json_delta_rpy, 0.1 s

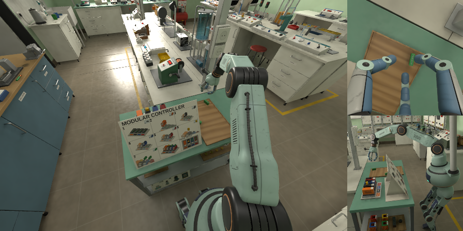R 637 -290 152, 25 11 -96, -8 -99 -14, 42, tips 0 -29 146, 25 15 147, -25 15 146. Base. Camera 44 184 728, 60 -22 -77, -35 -94 0

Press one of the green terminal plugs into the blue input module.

{"arm": {"position": {"x": -0.3, "y": -11.2, "z": -17.4}, "rotation": {"roll": -1.8, "pitch": 1.5, "yaw": -0.4}}}
